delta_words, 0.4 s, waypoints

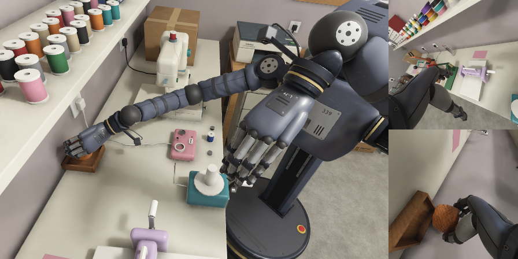R -354 640 565, -83 50 24, -28 0 -96, 59, tips 15 7 124, 21 81 125, 4 80 125, -12 76 122, -27 77 109. L 128 307 279, 0 100 0, 75 0 66, 96, tips 15 12 123, 21 -106 124, 4 -106 125, -13 -107 122, -28 -104 102. Camera 1506, 6 68 73, 100 -9 0

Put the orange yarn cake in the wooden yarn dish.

R left 5 down 15 away 23 cw 2 close 1t500501500i500499500m500500500r500499500l500499500 L right 0
